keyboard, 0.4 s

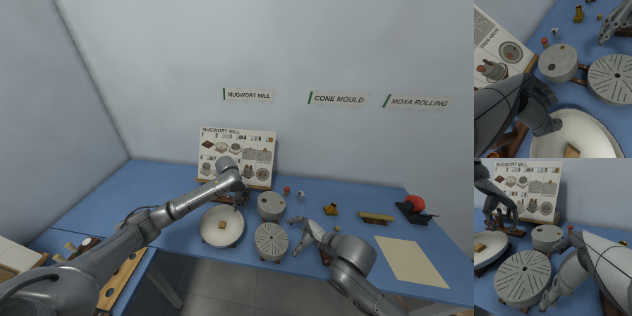R 216 620 325, -52 85 12, 16 -3 99, 104, tips 9 -10 133, 26 112 135, 7 113 135, -11 43 71. L 12 611 459, -16 93 -33, -67 -35 -66, 35, tips 15 -26 134, 25 -78 135, 6 -77 135, -11 -44 69. Base. Camera 716, 0 59 81, 100 0 0

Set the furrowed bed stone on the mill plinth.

L> d18 r7 s33 i3 q12 l10 z32 thumb -2 14 0 index 0 -14 0 middle 1 -13 0 ring 0 0 1
